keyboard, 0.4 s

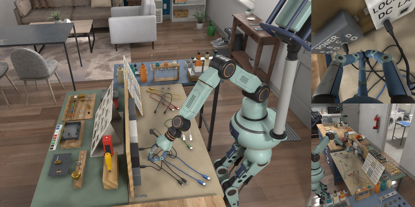R -42 1026 980, -62 76 -19, 56 60 57, 7, tips 0 -9 145, 13 6 147, -11 3 146. Base. Camera 1965, -1 57 82, 100 2 0

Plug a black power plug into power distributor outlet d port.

> a1 r3 s4 k7 e7 j3 x7
